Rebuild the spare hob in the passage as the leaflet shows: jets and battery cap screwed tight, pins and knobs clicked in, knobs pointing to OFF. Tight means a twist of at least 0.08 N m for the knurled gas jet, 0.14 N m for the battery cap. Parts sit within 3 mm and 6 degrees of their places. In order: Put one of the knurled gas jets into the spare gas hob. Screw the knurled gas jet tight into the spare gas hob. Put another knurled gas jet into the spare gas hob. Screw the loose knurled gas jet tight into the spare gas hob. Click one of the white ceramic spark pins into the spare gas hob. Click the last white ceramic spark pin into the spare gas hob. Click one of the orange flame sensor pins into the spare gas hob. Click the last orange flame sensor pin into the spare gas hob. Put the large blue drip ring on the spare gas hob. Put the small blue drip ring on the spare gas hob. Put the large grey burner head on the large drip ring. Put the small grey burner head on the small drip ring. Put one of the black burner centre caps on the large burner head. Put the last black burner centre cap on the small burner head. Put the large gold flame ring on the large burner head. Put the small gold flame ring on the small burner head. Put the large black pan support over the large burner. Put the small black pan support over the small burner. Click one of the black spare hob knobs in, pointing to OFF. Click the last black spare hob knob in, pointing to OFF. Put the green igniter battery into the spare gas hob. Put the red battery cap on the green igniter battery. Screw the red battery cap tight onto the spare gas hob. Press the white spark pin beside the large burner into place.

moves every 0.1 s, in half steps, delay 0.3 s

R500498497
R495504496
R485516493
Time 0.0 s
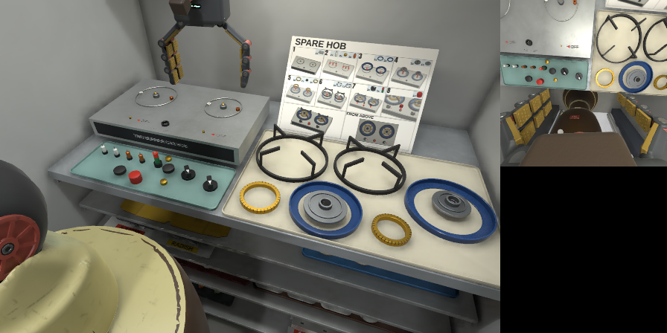C541 R478566396501600500597499477132e444442313

R471534487500502500500
R457552482500504500500
R442570478500506500500
R431584476501506502500
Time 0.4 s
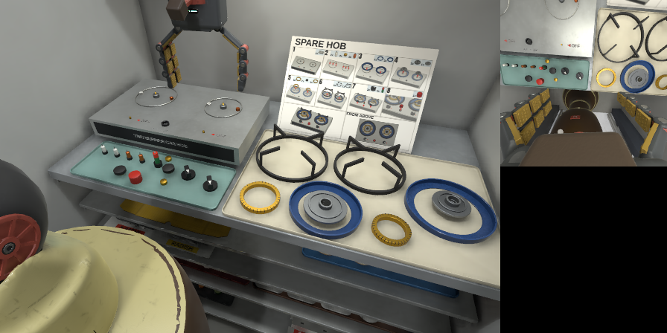C541 R476568396501600500597499477132e444442314

R423594472501506502500
R422598471501506502500
R422596471501506502500
R426592473501506502500
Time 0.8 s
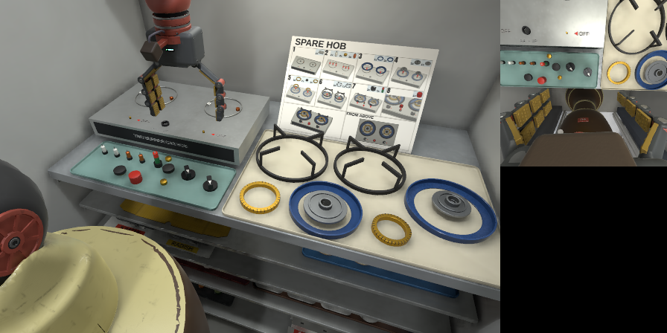C541 R461588391501600500596499472132e442445319

R435580476501506502500
R447566479
R463546483502502503500
R476528488502502503500
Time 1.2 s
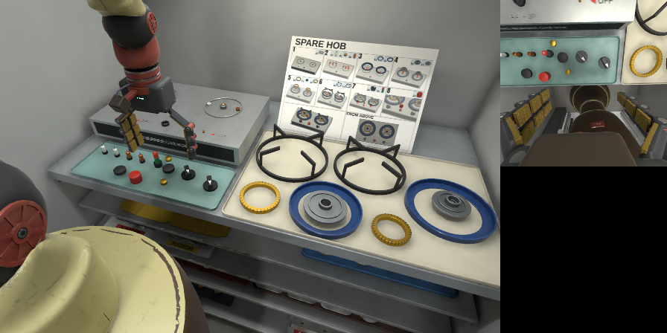C541 R447605387501600499595499468132e440449327

R490512493
R496504495
hold
hold
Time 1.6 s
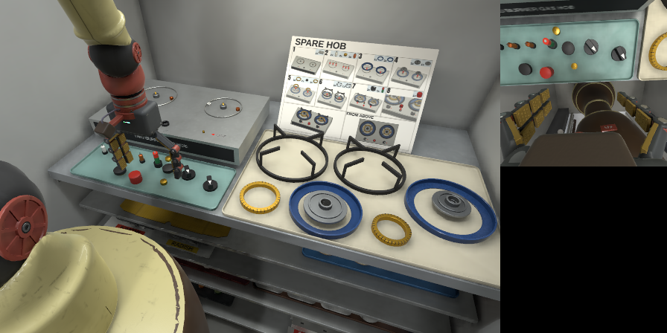C541 R439615384501600500594499466132e437454333

hold
hold
hold
R502494496
hold
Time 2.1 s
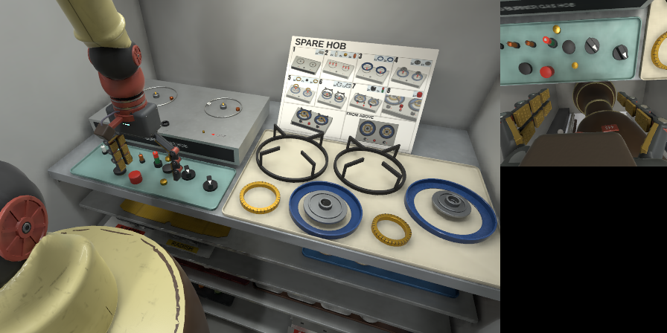C541 R439615384500600500594500466132e437454334

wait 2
R502498499
B503501500
B512503500
B522506500
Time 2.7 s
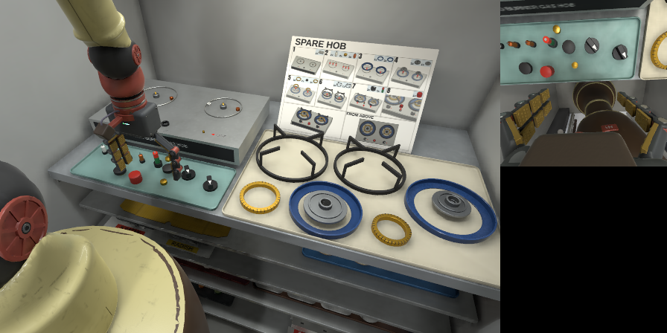C541 R439615384500600500594500466132e437454333

B528508500
B528508500
B523506500
B514504500
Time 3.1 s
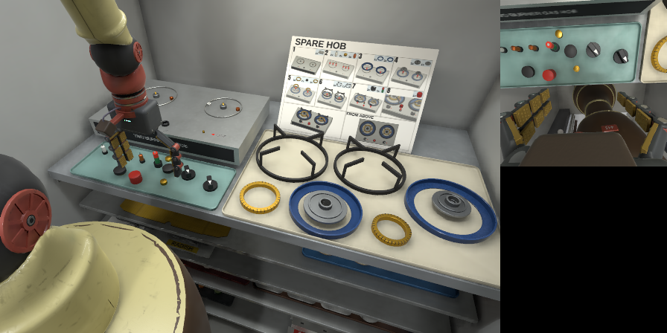C541 R439615390500600500594500466132e437454342

hold
hold
hold
hold
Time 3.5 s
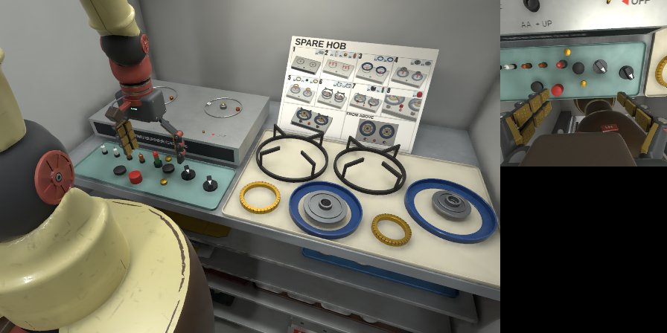C541 R439615399500600500594500466132e437454348

R501500502500496500460
R501504502500482500460
R502508499500464500460
R502512499500448500500
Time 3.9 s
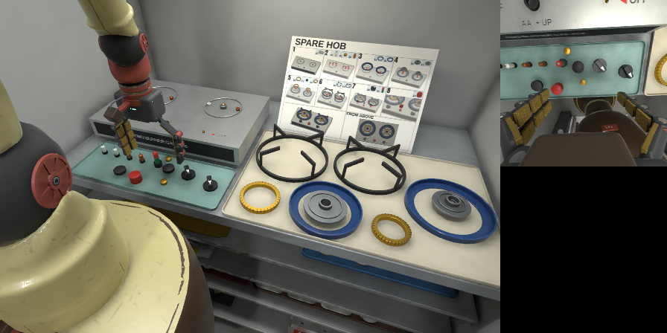C541 R439615398500600500594500466132e437454348

R503516500501440502460
R501522502501438502460
R503528500500442500460
R502530499502458499460
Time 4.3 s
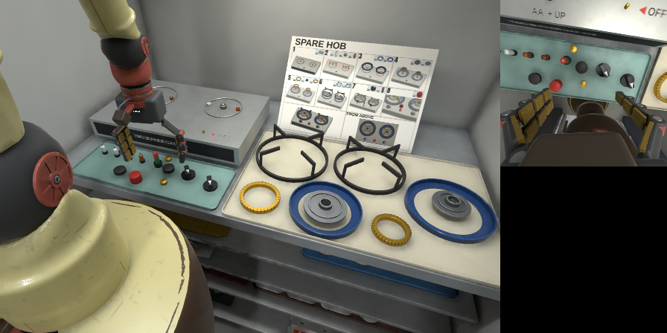C541 R439617399500600500599500490123e437455350

R502526499502478499460
R502514499500494500460
R500504497501500502460
R500496497501500502460
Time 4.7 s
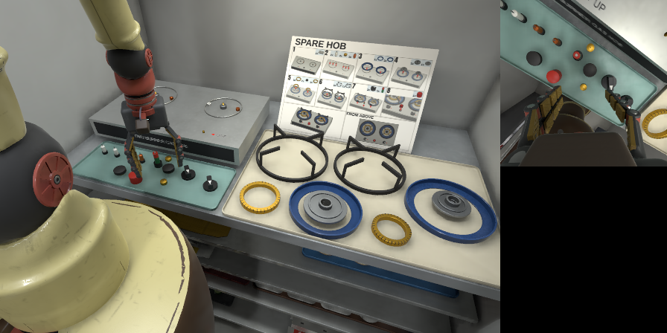C541 R439623399500600500595500530087e437459356

R502496496
hold
hold
hold
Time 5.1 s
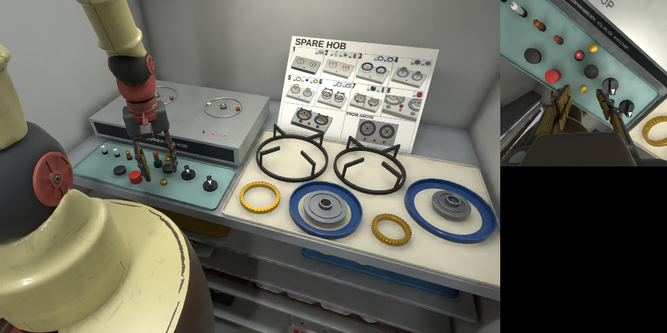C541 R439625399500600500594500533046e437460357

hold
hold
R500508497
R500520497
R500530497
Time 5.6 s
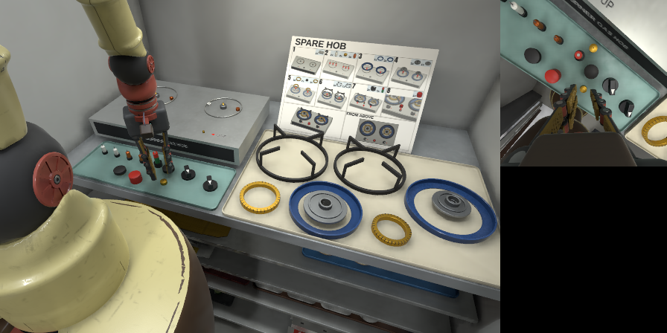C541 R439625399500600500594500533029e437460358

R500532497502500499479
R502524496
R502514496
hold
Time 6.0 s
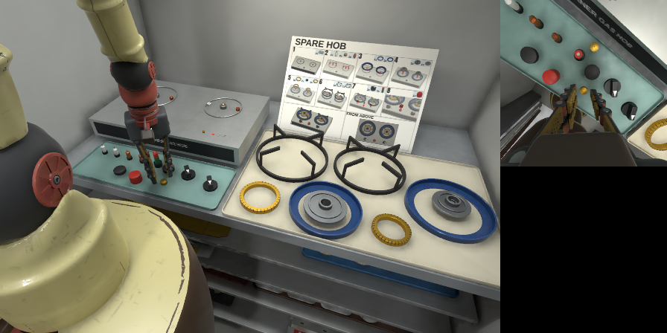C541 R439631399500600500594500533029e437464363

hold
hold
hold
hold
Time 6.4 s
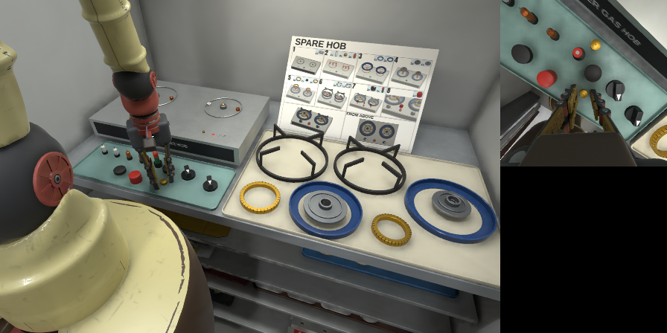C541 R439634399500600500594500533020e437466364

hold
R500490497
R500482497
R500478497
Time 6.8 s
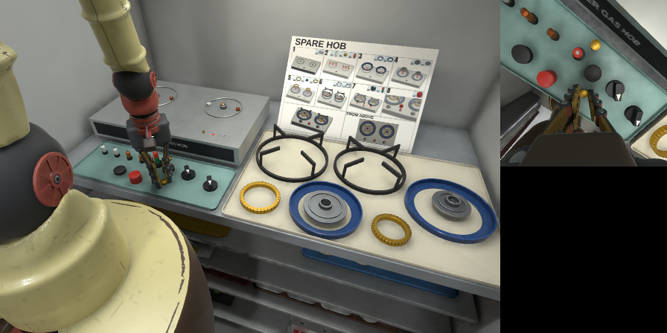C541 R439634399500600500594500533016e437466364

R500482497
R502488499
hold
hold
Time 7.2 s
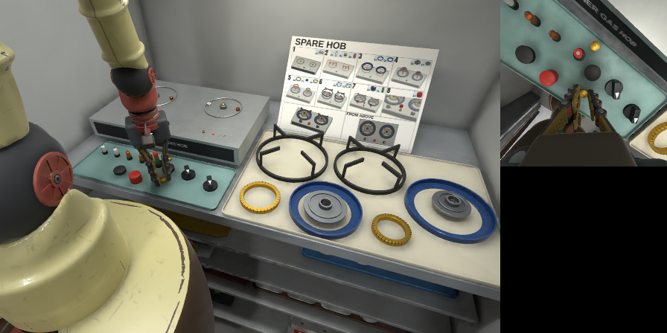C541 R439631399500600501594500533016e437464361

hold
R502482499
R504468502500498500500
R513452518500486500500
